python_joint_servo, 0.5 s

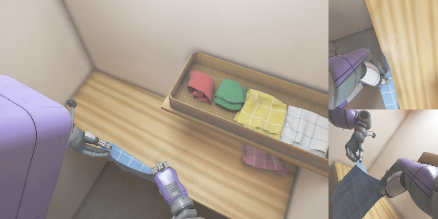R joints -5 30 -9 127 79 -36 -55, 347 -63 956, 40 53 -75, 45 60 66, 0, tips 15 42 124, 21 55 125, 3 51 125, -13 48 122. L joints 19 38 -12 131 57 -100 149, 348 135 956, 26 -81 -52, 16 -49 85, 0, tips 16 -40 125, 21 -50 126, 4 -48 125, -13 -47 122. Torso joints 505. Base. Camera 183 -213 1748, 42 26 -87, 44 -90 -5
right.servo_j([-0.085, 0.520, -0.149, 2.217, 1.385, -0.620, -0.968])
right.gripper.move(0.000)
right.move_thumb(0.015, 0.042, 0.124)
right.move_index(0.021, 0.055, 0.125)
right.move_middle(0.003, 0.051, 0.125)
right.move_ring(-0.013, 0.048, 0.122)
left.servo_j([0.329, 0.666, -0.214, 2.293, 0.988, -1.739, 2.603])
left.gripper.move(0.000)
left.move_thumb(0.016, -0.040, 0.125)
left.move_index(0.021, -0.050, 0.126)
left.move_middle(0.004, -0.048, 0.125)
left.move_ring(-0.013, -0.047, 0.122)
torso.move(0.505)
base.move(0.000, 0.000, 0.000)

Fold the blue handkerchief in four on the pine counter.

right.servo_j([0.003, 0.363, -0.150, 2.181, 1.007, -0.678, -0.694])
right.move_thumb(0.017, 0.055, 0.118)
right.move_index(0.020, 0.048, 0.122)
right.move_middle(0.004, 0.046, 0.123)
left.servo_j([0.482, 0.602, -0.306, 2.141, 0.914, -1.779, 2.628])
left.move_thumb(0.016, -0.052, 0.121)
left.move_index(0.020, -0.042, 0.123)
left.move_middle(0.004, -0.046, 0.124)
